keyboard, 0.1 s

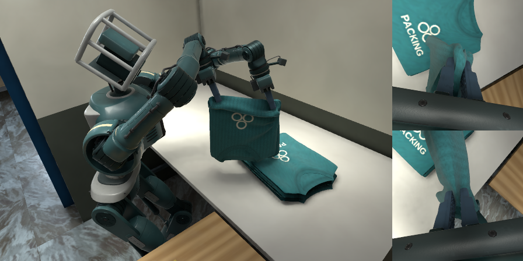R 40 461 942, 33 93 -18, -6 -17 -98, 10. L 236 502 931, 32 93 -17, -6 -16 -99, 11. Base. Camera 1640, -5 53 84, 100 9 0

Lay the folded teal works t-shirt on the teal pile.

R> x4 L> x4
